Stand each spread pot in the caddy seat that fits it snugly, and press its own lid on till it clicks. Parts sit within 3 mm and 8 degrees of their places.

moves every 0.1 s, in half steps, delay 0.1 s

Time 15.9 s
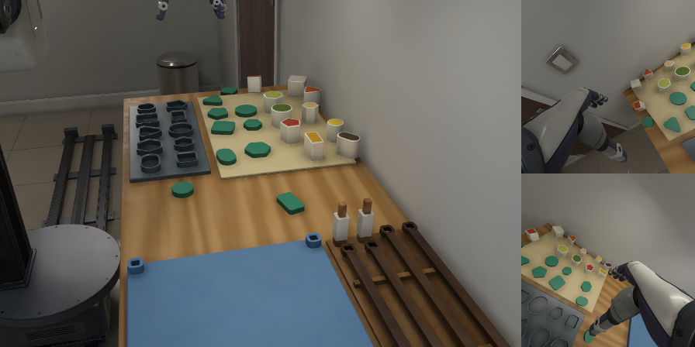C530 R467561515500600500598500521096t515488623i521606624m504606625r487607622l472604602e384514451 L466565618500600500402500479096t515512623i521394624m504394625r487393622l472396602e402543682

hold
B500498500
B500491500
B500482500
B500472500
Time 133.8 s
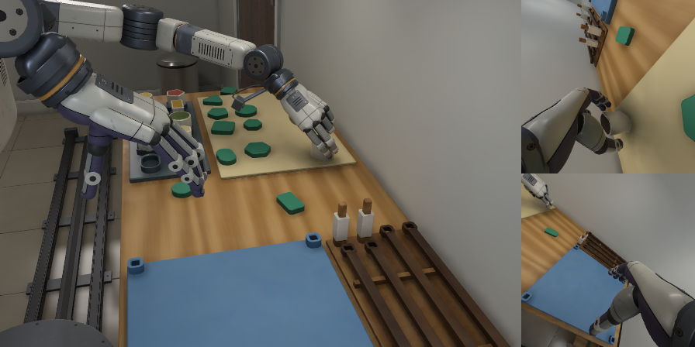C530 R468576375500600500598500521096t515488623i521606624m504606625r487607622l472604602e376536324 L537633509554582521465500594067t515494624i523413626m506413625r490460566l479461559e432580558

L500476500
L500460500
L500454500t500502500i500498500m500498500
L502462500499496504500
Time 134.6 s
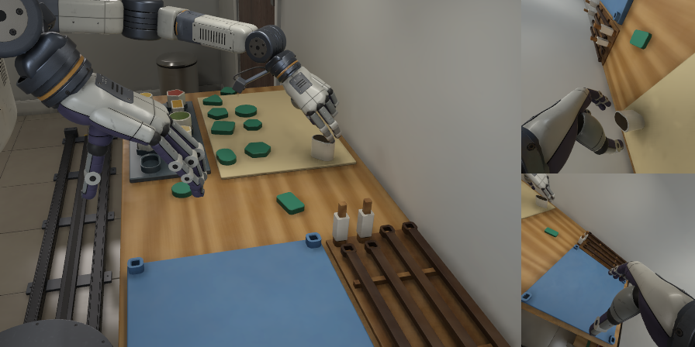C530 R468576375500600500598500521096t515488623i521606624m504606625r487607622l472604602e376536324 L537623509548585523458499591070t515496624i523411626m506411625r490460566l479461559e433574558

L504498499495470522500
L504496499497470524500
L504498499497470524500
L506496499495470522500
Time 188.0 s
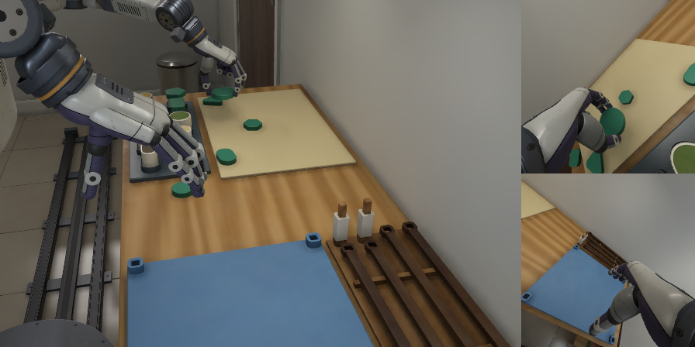C530 R468576375500600500598500521096t515488623i521606624m504606625r487607622l472604602e376536324 L476621559501600501400501505051t515486624i524420625m505420625r490459557l479459552e380565599

L412502432500536502500e449488510
L425504441498534502500
L439508452498526502500r499499499
L449512461
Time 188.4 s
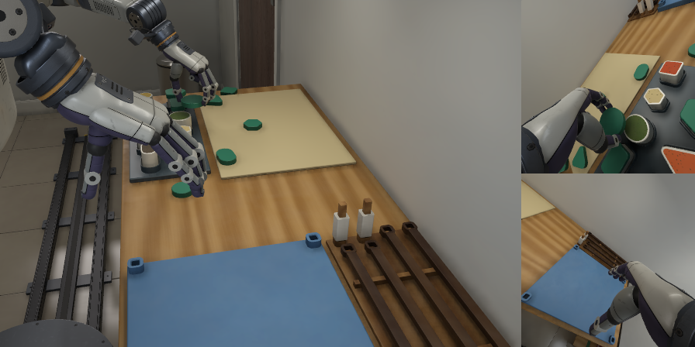C530 R468576375500600500598500521096t515488623i521606624m504606625r487607622l472604602e376536324 L459621546500600500404500528051t515486624i524420625m506420625r490458557l478458551e370563600

L463512472
L479514485
L493512494
hold
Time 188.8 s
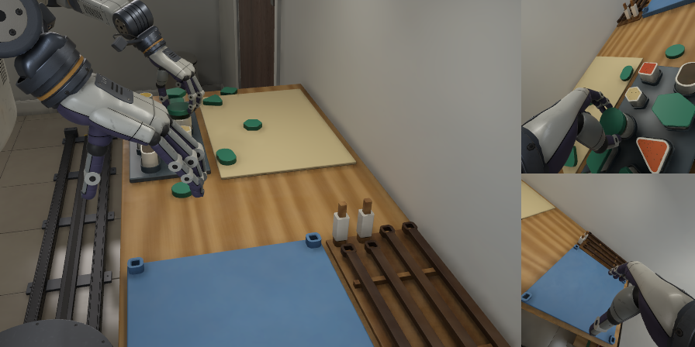C530 R468576375500600500598500521096t515488623i521606624m504606625r487607622l472604602e376536324 L453623541500600500405500530051t515486624i524420625m506420625r490458556l478458551e366564601

hold
hold
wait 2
L500502498502502500500
L498506498502502498500
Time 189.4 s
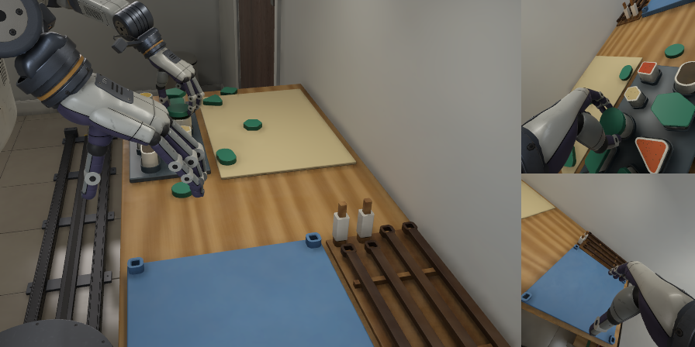C530 R468576375500600500598500521096t515488623i521606624m504606625r487607622l472604602e376536324 L453624541500600500405500531051t515486624i524420625m506420625r490458556l478458551e366564601

L498510498
L498512500
L500512500
L500512500
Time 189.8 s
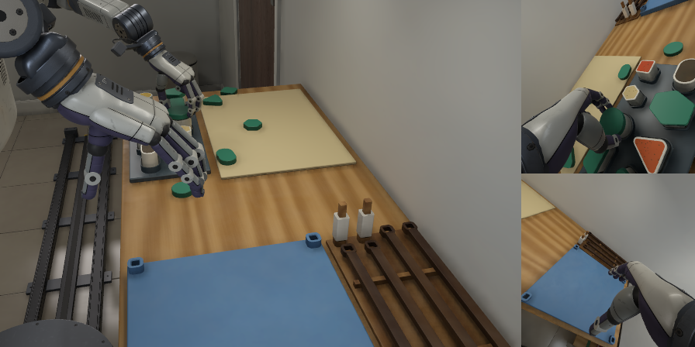C530 R468576375500600500598500521096t515488623i521606624m504606625r487607622l472604602e376536324 L453626541501600501405500531051t515486624i524420625m506420625r490458556l478458551e367565600

L500510498
L500510500
hold
hold
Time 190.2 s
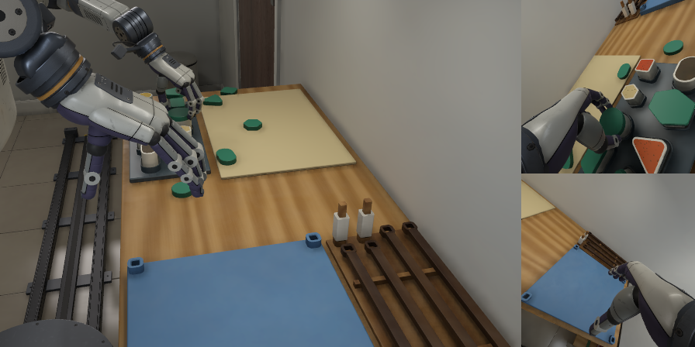C530 R468576375500600500598500521096t515488623i521606624m504606625r487607622l472604602e376536324 L453627541501600501405501531051t515487624i524421625m506421625r490458556l478458551e367565600

L500502500
L500496500502502502500
L500494500500510500500
L500494500500520500500
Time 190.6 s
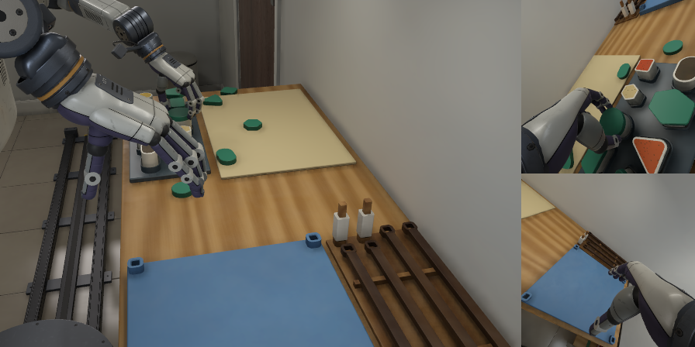C530 R468576375500600500598500521096t515488623i521606624m504606625r487607622l472604602e376536324 L453626540500600502405500532051t515487624i524421625m506421625r490458556l478458551e367565600

L500496502500526500500
L500498502500528500500
L500500500500518500500
L500502500
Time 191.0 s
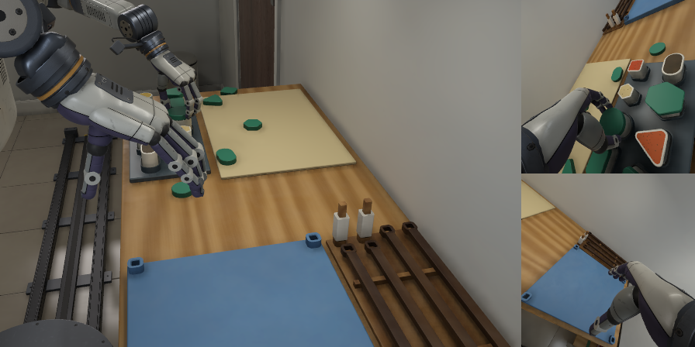C530 R468576375500600500598500521096t515488623i521606624m504606625r487607622l472604602e376536324 L453626541501600501413500549051t515487624i524421625m506421625r490458556l478458551e366564600

L500506500
L500510500
L500510500
L500508500
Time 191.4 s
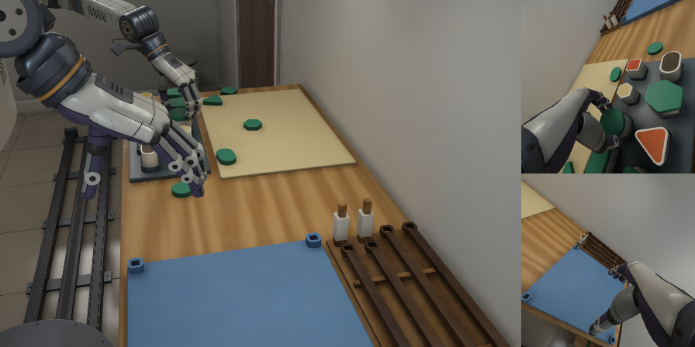C530 R468576375500600500598500521096t515488623i521606624m504606625r487607622l472604602e376536324 L453627541501600501413500549051t515487624i524421625m506421625r490458556l478458551e366565600

L500504500
L500502500
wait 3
L500506500t504457486i496523495m500521494r500499500
L500510500
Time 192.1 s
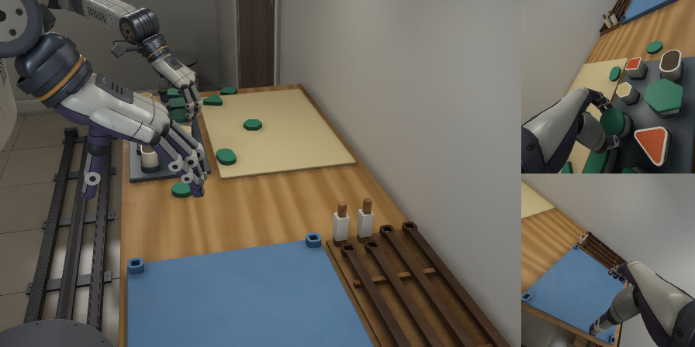C530 R468576375500600500598500521096t515488623i521606624m504606625r487607622l472604602e376536324 L453628541501600501413500549051t515487624i524421625m506421625r490458556l478458551e367565600

L500514500
L500518502
L500520502
L500520502
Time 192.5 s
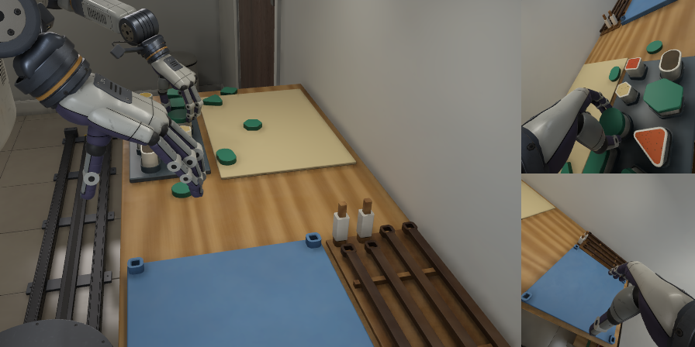C530 R468576375500600500598500521096t515488623i521606624m504606625r487607622l472604602e376536324 L453628540501600501413501549051t515487624i523421625m506421625r490457556l478458551e367565600

L500520502
Li499522496
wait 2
L500512502
L500504502t503466492i498517497m500516496
L500504502t501488499i499506500m500506499
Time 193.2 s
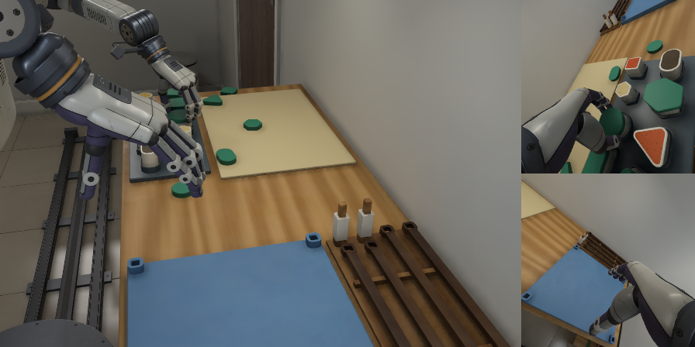C530 R468576375500600500598500521096t515488623i521606624m504606625r487607622l472604602e376536324 L453628540501600501413500549051t515487624i524421625m506421625r490457556l478458551e367565600

Lt500501500i500499500m500499500
Lt500503500i500497500m500497500
Lt500504500i500495500m500495500
Lt500509499i499491500m500490500r500502503l500502504
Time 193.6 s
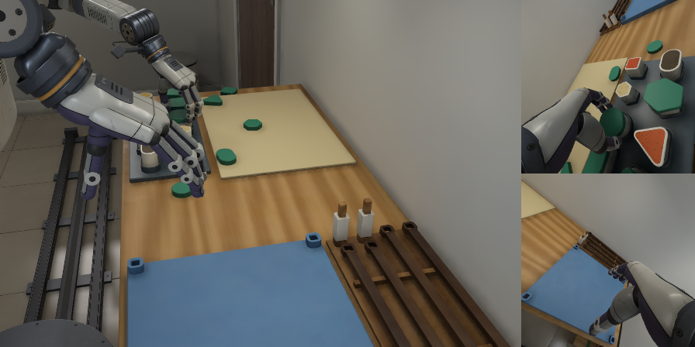C530 R468576375500600500598500521096t515488623i521606624m504606625r487607622l472604602e376536324 L453628541501600501413500549056t515489624i525419625m506419625r490457556l478458551e367565600

Lt500506500r500503504l500501503
Lt500502500i499498500m500498500r500502507l501502506
L500496500l501501503
L500488500t500498500r500500504l500500502
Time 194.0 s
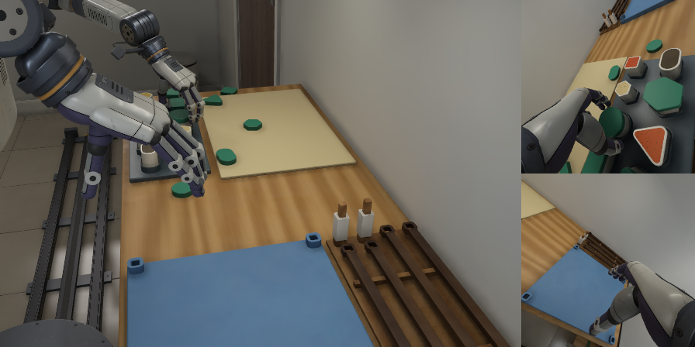C530 R468576375500600500598500521096t515488623i521606624m504606625r487607622l472604602e376536324 L453629541501600501413500549070t515496624i524411625m506411625r490460562l478460556e367565600

L506476501t500495500i500504500m500505500r500500503l500500503
L529472506t500490500i500504500m500504500r500500502
L561476511t500496500e548494496
L590488517t500490500i500505500m500505500l501500500
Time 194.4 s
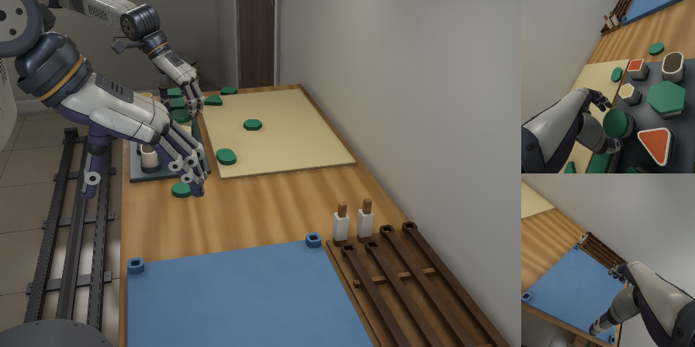C530 R468576375500600500598500521096t515488623i521606624m504606625r487607622l472604602e376536324 L455625541501600501413500549061t515491624i523415625m506415625r490460565l478461559e368565600

L606498523500502502500t500502500i500501500m500501500l501500501
L610510523
L610520523498500500500i500498500
L604530522
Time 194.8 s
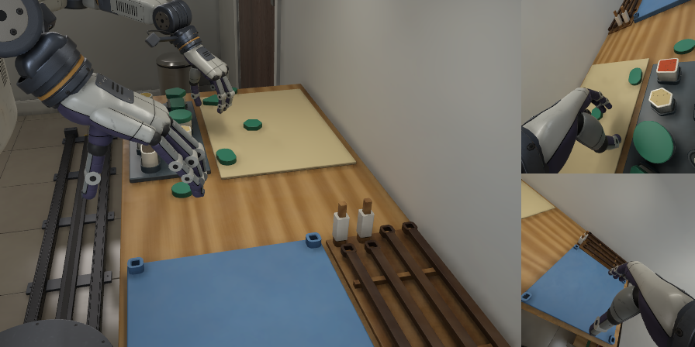C530 R468576375500600500598500521096t515488623i521606624m504606625r487607622l472604602e376536324 L474624545499600501413499550055t515488624i523418625m506417625r490460566l479461560e383565598

L596536520
L574536516e557514473
L553530511
L533518507
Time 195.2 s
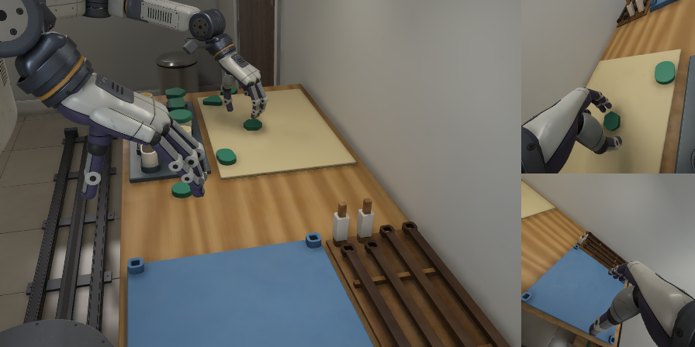C530 R468576375500600500598500521096t515488623i521606624m504606625r487607622l472604602e376536324 L493630549499600500413500550058t515490624i523417625m506417625r490460566l479461560e398569592

L518512504
L507506504
hold
hold
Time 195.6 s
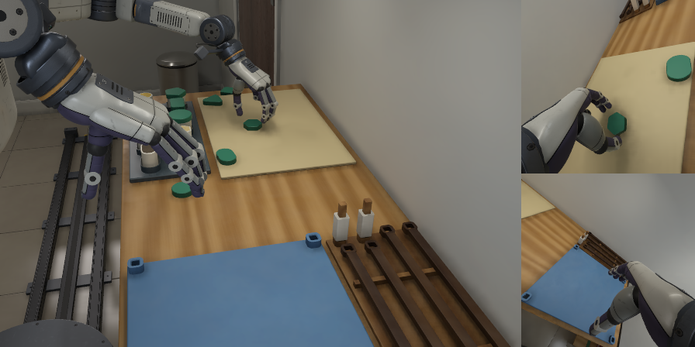C530 R468576375500600500598500521096t515488623i521606624m504606625r487607622l472604602e376536324 L498633550500600500413500549058t515490624i523417625m506417625r490460566l479461560e401571590

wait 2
L500512498
L500524498t500495500i500505500m500505500
L498528498500500502500t500490500i500504500m500504500l500500499
L500520498t500496500i500504500l500501500
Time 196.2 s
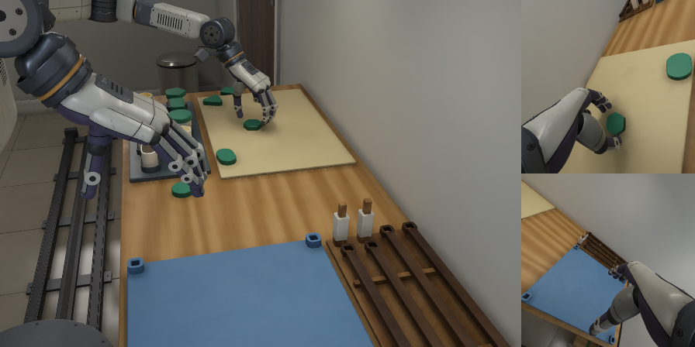C530 R468576375500600500598500521096t515488623i521606624m504606625r487607622l472604602e376536324 L498635550500600500413500549057t515489624i523417625m506418625r490460566l479461560e402572590

L500512500t500489499i500505499m500505499r500500499l500500499
Lt500502500i500501500m501501500r500500501l500500501
hold
Lr500500501
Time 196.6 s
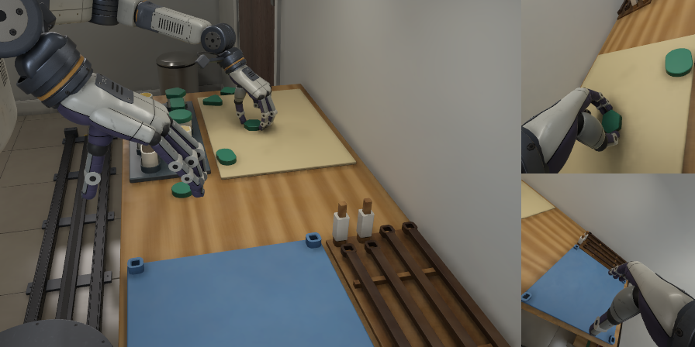C530 R468576375500600500598500521096t515488623i521606624m504606625r487607622l472604602e376536324 L498638550499600500413499549044t515481624i523422625m506423625r490460566l479461560e402573589

hold
Ll500500499
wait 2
Lt500495500i500505500m500504500
hold
Lt500495500i500505500m500504500
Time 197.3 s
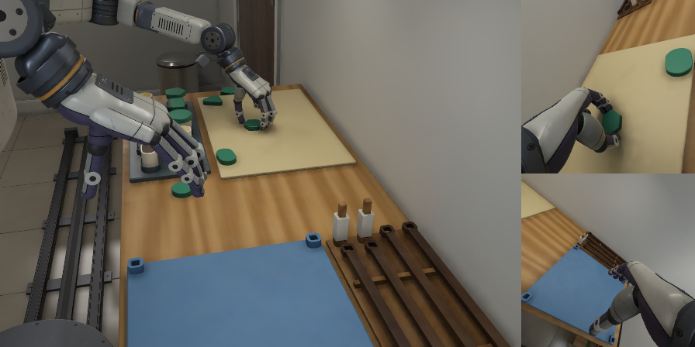C530 R468576375500600500598500521096t515488623i521606624m504606625r487607622l472604602e376536324 L498638550499600500413499549047t515484624i523423625m507422625r490460566l478461559e402573589

Lt500501500i500502500m500504500
Lt500493499i500504499r500500499
Lt502476494i499511497m499510497r500500497l501500498
Lt504461487i498517496m499516494
Lt504459485i498519495m499518493r500500497l501499497
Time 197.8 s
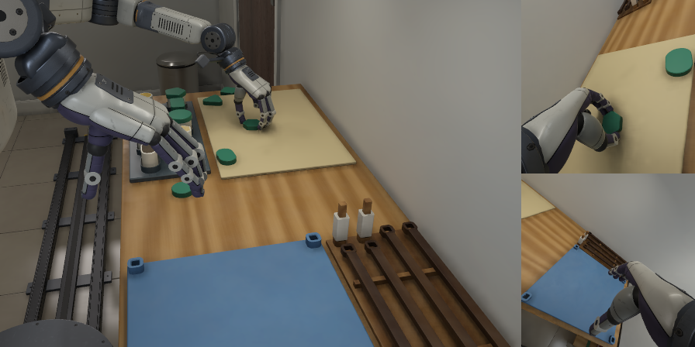C530 R468576375500600500598500521096t515488623i521606624m504606625r487607622l472604602e376536324 L498638550499600500413499549039t515481624i524427625m507426625r490460565l479461559e402573589

L500494500t504459485i498521495m499520493r500500497
L500482500i498522494r500500497l501500498
L495462495t504460484r500500497l500500498
L486440489t504459484r500500497l500500498
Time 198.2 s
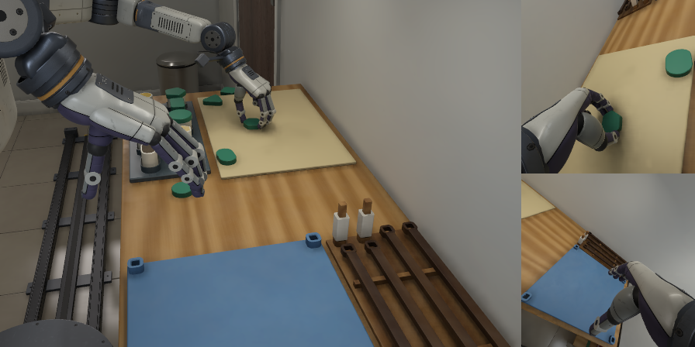C530 R468576375500600500598500521096t515488623i521606624m504606625r487607622l472604602e376536324 L498636550499600500413499549037t515479624i523427625m506427625r490460561l479460555e402572590

L468430477500506500500
L445434462500512500500r500499497l500499498e465468521
L425452449500518500500e459476522
L412470442500522500500e455484521
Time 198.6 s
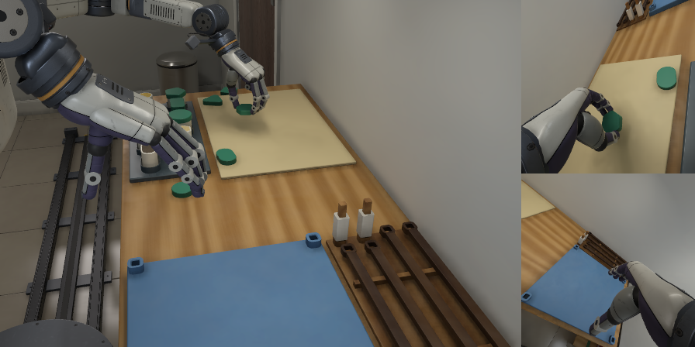C530 R468576375500600500598500521096t515488623i521606624m504606625r487607622l472604602e376536324 L490623544500600500416500554037t515479624i523427625m506427625r490459558l479460553e395566593

L409486440500524500500r500499499l500499498e457494518
L409496438500526502500e464494515
L413502438498526502500
L414504441498526502500r499499499
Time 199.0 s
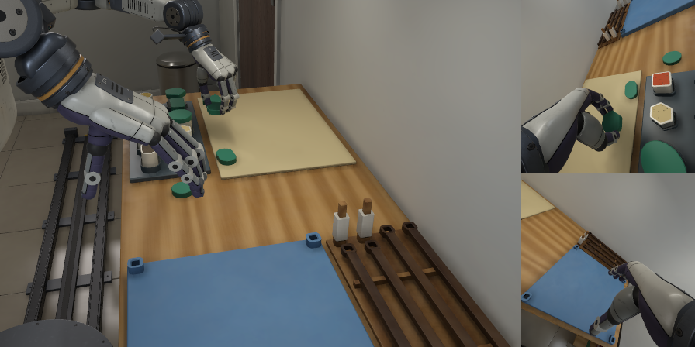C530 R468576375500600500598500521096t515488623i521606624m504606625r487607622l472604602e376537324 L472621532500600501426500567037t515479624i523427625m506427625r490458557l478458551e388565596

L425508449500520500500
L443510461
L464512476500504502500
L484512488
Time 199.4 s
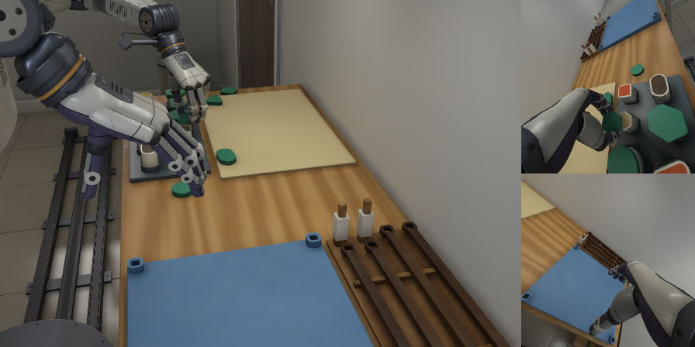C530 R468576375500600500598500521096t515488623i521606624m504606625r487607622l472604602e376537324 L459622524501600501433500575037t515479624i523427625m506427625r490458556l478458551e384566597

L495512497
hold
L500502500
hold
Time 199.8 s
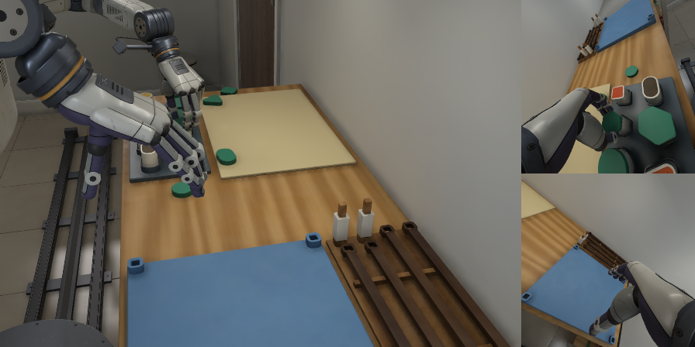C530 R468576375500600500598500521096t515488623i521606624m504606625r487607622l472604602e376537324 L457624522500600500434500575037t515479624i523427625m506427625r490458556l478458551e384566598

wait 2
L500502498
L501506496498500500500
L501510496
L500512498
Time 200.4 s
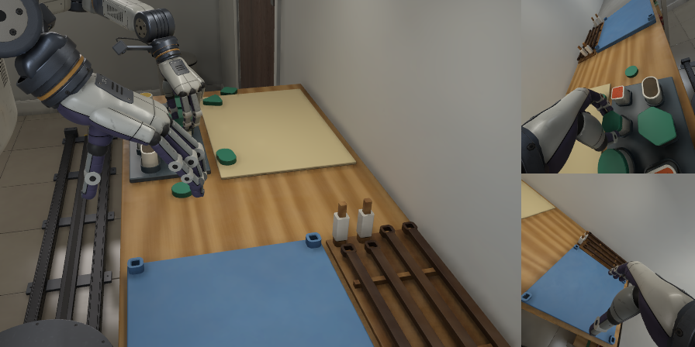C530 R468576375500600500598500521096t515488623i521606624m504606625r487607622l472604602e376537324 L457624522500600500434500575037t515479624i523427625m506427625r490458556l478458551e384567597

L500512500
L500514500
L500516500
L500518500
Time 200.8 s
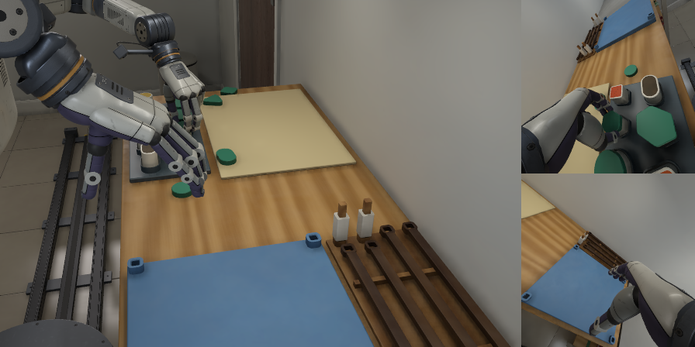C530 R468576375500600500598500521096t515488623i521606624m504606625r487607622l472604602e376537324 L457627521500600499434500575037t515479624i523427625m506427625r490458556l478458551e384568597

L502518500
L502516500
L502520500
L502522500
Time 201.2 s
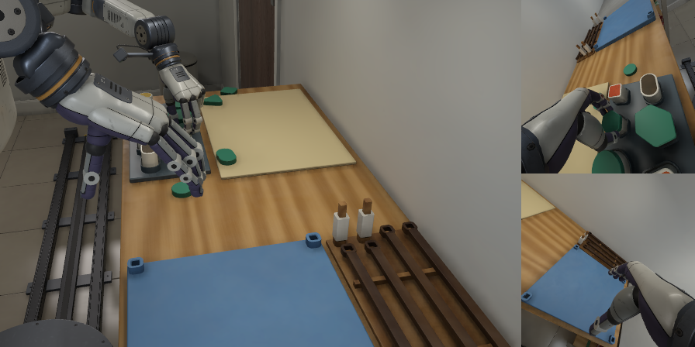C530 R468576375500600500598500521096t515488623i521606624m504606625r487607622l472604602e376537324 L457628521500600499434501575037t515480624i523428625m506427625r490458556l478458551e384568597

hold
hold
L502512502
L500504502t503467490i499515497m500514496r500499500
L502504502t501489498i500505499m500505499r500499500
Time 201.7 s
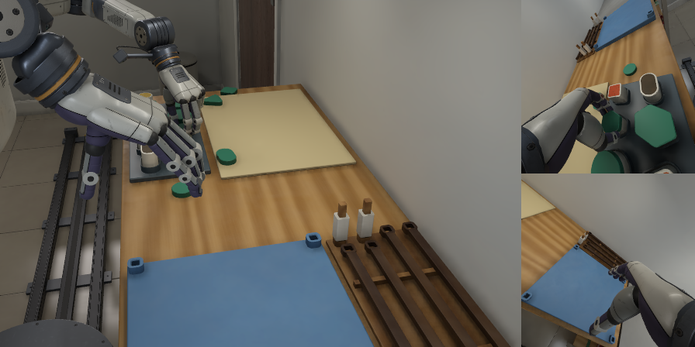C530 R468576375500600500598500521096t515488623i521606624m504606625r487607622l472604602e376537324 L457628521500600499434501575037t515480624i523428625m506428624r490458556l478458551e384568597

L500504500t500501500i500499500m500499500r500501500
L500504500t500503500i500497500m500497500r500501500
Lt500505500i499495500m500495500
Lt500507500i500492500m500492500r500501504l500501504
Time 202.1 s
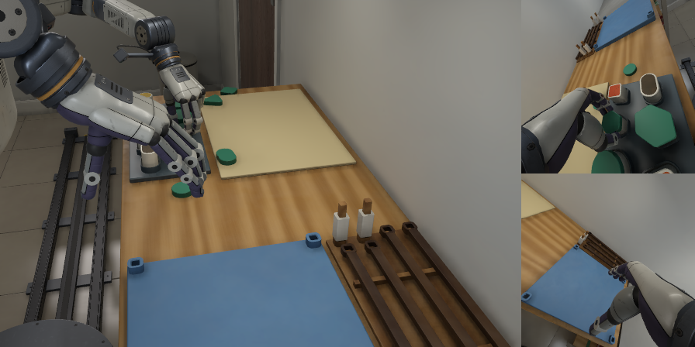C530 R468576375500600500598500521096t515488623i521606624m504606625r487607622l472604602e376537324 L457628521500600499434500575042t515482624i524426625m506426625r490458556l478458551e384568597

Lt500505500i500495500m500495500l500501503
Lt500501500i501499500m500499500r500501507l501502505
L500498500l500500503
L500488500t500498500r500500504l500499503
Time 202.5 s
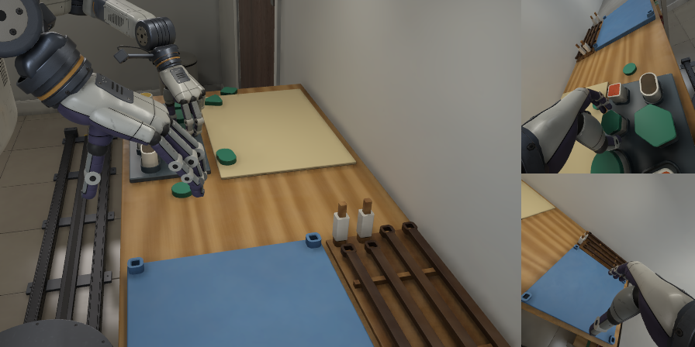C530 R468576375500600500598500521096t515488623i521606624m504606625r487607622l472604602e376537324 L457629521500600499434500575053t515488624i524420625m506420625r490460562l478460555e384568597

L501476496500498500500t500503500i500496500m500496500l500500502
L502472470500496500500r500500502e524484493
L505476438500492500500e551492482
L509486408502488500500l501500501
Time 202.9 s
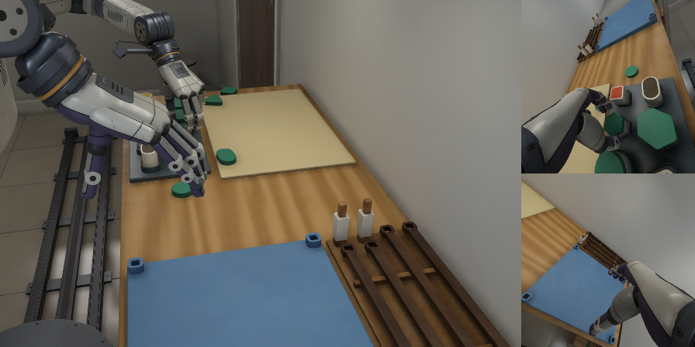C530 R468575375500600500598500521096t515488623i521606624m504606625r487607622l472604602e376536324 L458624518500600499432500574058t515489624i524417625m506417625r490460565l478460558e389566596

L511500392502484500500
L510514388500484500500
L509526389500486500500l500501501
L508536397500486500500
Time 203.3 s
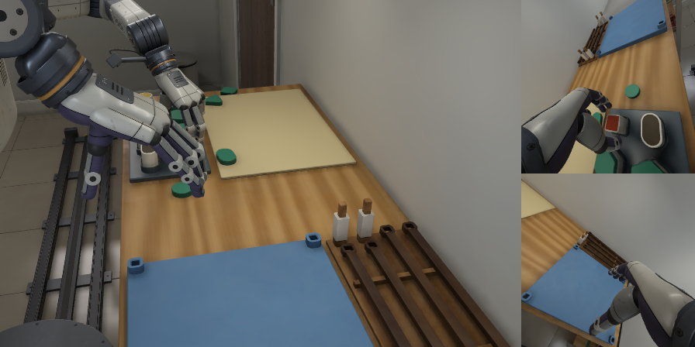C530 R468576375500600500598500521096t515488623i521606624m504606625r487607622l472604602e376536324 L460625497499600500425500566059t515490624i524417625m506416625r490460566l479460559e408572586

L507544408500486498500e576542430
L505542427500490498500
L505532448500494500500
L503520468500496500500
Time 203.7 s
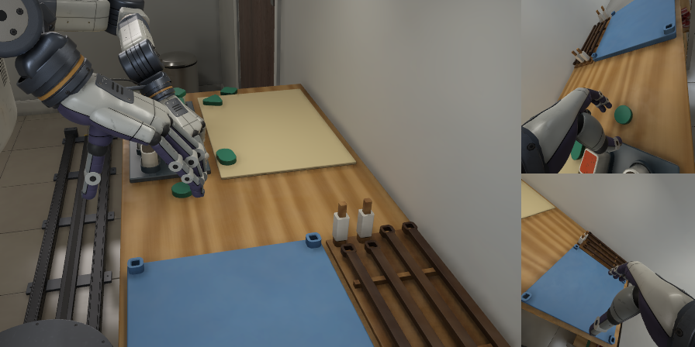C530 R468576375500600500598500521096t515488623i521606624m504606625r487607622l472604602e376536324 L461633480500600501420499561059t515490624i524417625m506416625r490460566l478461559e420579574

L502512482
L500506492
hold
hold
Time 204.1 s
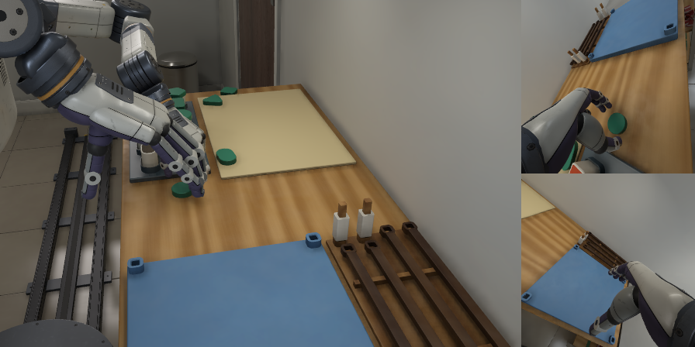C530 R468576375500600500598500521096t515488623i521606624m504606625r487607622l472604602e376536324 L462635477500600501419499559059t515490624i524417625m506416625r490460566l478461559e422581572

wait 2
L500508500500498500500
L500516500
L498522500
L498524500t500495500i500505500m500505500
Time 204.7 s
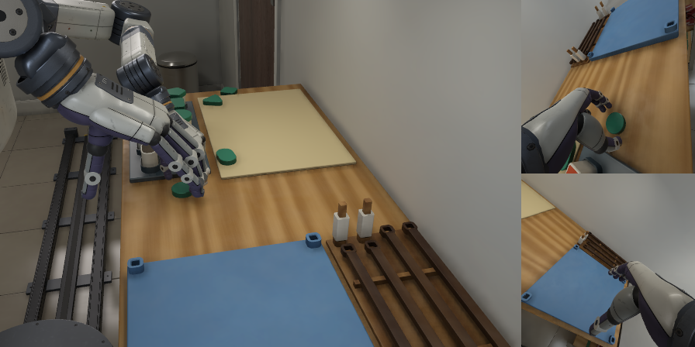C530 R468576375500600500598500521096t515488623i521606624m504606625r487607622l472604602e376536324 L462637477500600501419499559059t515490624i524417625m506416625r490460566l478461559e421582572

L498520500t500490500m500504500r500500499
L500512500t500496500m500504500r500501500
L500506500t500489499i499506500m500505499r500500499l501500499
Lt500502500i500500501m500501500r500500501l501500500
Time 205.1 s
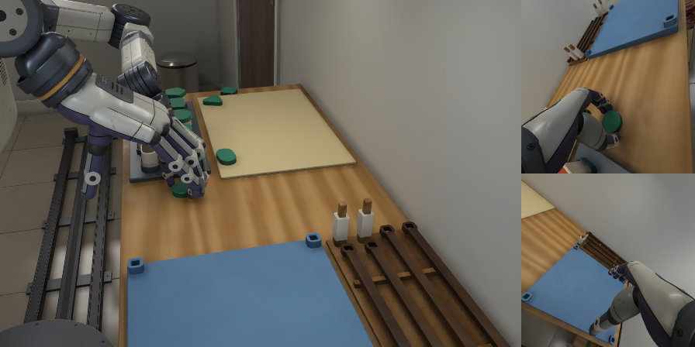C530 R468576375500600500598500521096t515488623i521606624m504606625r487607622l472604602e376536324 L462640477500600501419499559048t515484624i524421625m506421625r490460566l478461559e421584571

Li500499500
Ll500500501
L500502500i500498500
hold
Li500498500
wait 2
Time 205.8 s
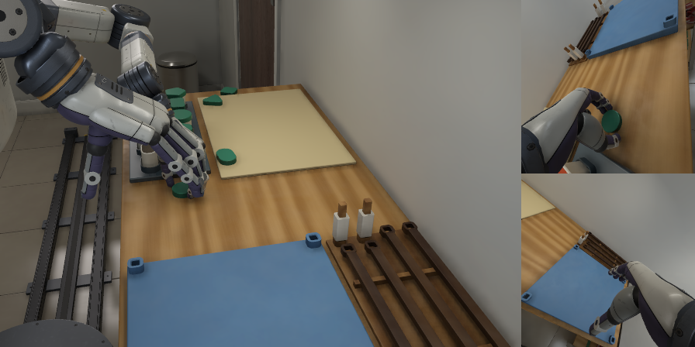C530 R468576375500600500598500521096t515488623i521606624m504606625r487607622l472604602e376536324 L461640477500600501419499559049t515485624i524421625m506422625r490460566l479461560e421584571

Lt500495500i500504500m500504500
hold
Lt500495500m500504500
Lt500495500i500504500m500504500
Lt500501500i500504500m500499500
Li500504500
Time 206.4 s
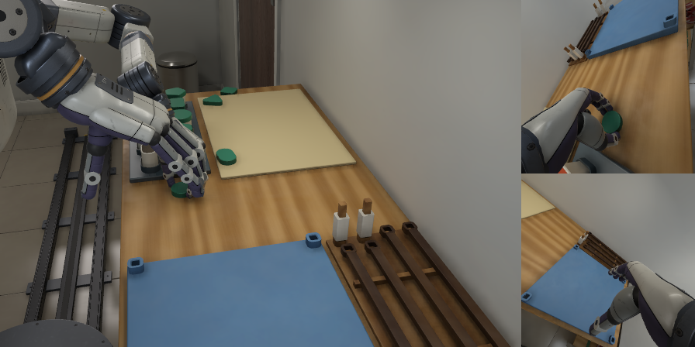C530 R468576375500600500598500521096t515488623i521606624m504606625r487607622l472604602e376536324 L462640477500600501419499559042t515482625i524426625m506425625r490460566l479461560e421584571

Lt501485497i499506499m500507498r500500498l500500499
Lt503467491i499513497m500515496r500500497l501500497
Lt504457484i498519495m500520493
Li498520494r500500497l501499497
